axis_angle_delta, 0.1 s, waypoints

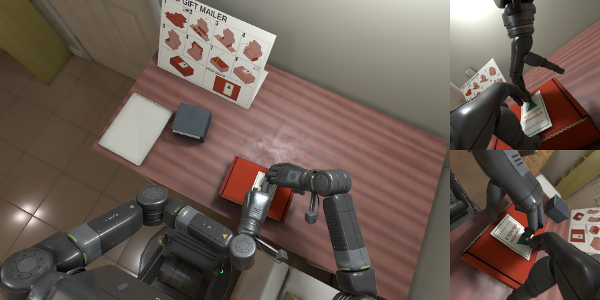R 491 -222 983, 5 -14 -99, -5 99 -14, 96, tips 15 -12 123, 21 105 124, 4 107 125, -13 107 121, -29 105 102. L 420 -168 989, 38 4 -92, -92 -8 -39, 66, tips 17 -1 121, 24 -82 125, 7 -82 125, -10 -40 66, -21 -39 60. Base. Camera 273 -99 1870, 26 12 -96, 44 -90 1

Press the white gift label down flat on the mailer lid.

right position: -0.1 -0.1 -0.7; rotation: -0.97 0.26 -0.03 1.8; thumb: 0.0 0.0 0.1; index: 0.0 0.0 0.0; middle: -0.1 0.6 0.1; ring: 0.0 0.0 0.0; little: 0.0 0.0 0.0
left position: 0.3 -0.1 -0.3; rotation: -0.12 0.99 0.00 11.2; gripper: 5.6; thumb: -0.1 -1.0 0.3; index: 0.0 0.0 0.0; ring: 0.0 0.0 -0.1; little: 0.0 0.0 -0.1
base: 0.0 0.0 0.0
